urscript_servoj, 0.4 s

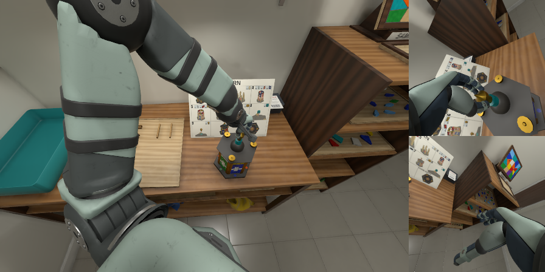R joints 169 53 58 123 79 -21 -25, 404 -253 422, 1 0 -100, 100 0 1, 81, tips 13 -10 103, 18 89 104, 3 90 105, -11 90 102. L joints 154 6 20 124 15 4 -1, 482 116 238, -2 -1 -100, -99 15 2, 20, tips 13 -22 104, 21 -53 106, 5 -56 105, -8 -36 47. Torso joints 739. Base. Head 33 53. Camera 116 39 684, 51 33 -80, 55 -84 0
servoj([2.9502, 0.9223, 1.0083, 2.1506, 1.3777, -0.3686, -0.4283]) # right
rq_move(0) # right
set_thumb([0.013, -0.010, 0.103]) # right
set_index([0.018, 0.089, 0.104]) # right
set_middle([0.003, 0.090, 0.105]) # right
set_ring([-0.011, 0.090, 0.102]) # right
servoj([2.6832, 0.1075, 0.3563, 2.1614, 0.2582, 0.0698, -0.0166]) # left
rq_move(190) # left
set_thumb([0.013, -0.022, 0.104]) # left
set_index([0.021, -0.053, 0.106]) # left
set_middle([0.005, -0.056, 0.105]) # left
set_ring([-0.008, -0.036, 0.047]) # left
set_torso([0.739])
set_base([0.000, 0.000, 0.0000])
set_head([0.5779, 0.9198])

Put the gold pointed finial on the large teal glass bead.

servoj([2.9529, 0.9246, 1.0082, 2.1518, 1.3799, -0.3697, -0.4295]) # right
servoj([2.5876, 0.3350, 0.2290, 2.0032, -0.1317, -0.2742, -0.9337]) # left
rq_move(238) # left
set_thumb([0.014, -0.038, 0.099]) # left
set_index([0.019, -0.041, 0.102]) # left
set_middle([0.005, -0.048, 0.102]) # left
set_base([0.000, 0.000, 0.0004])
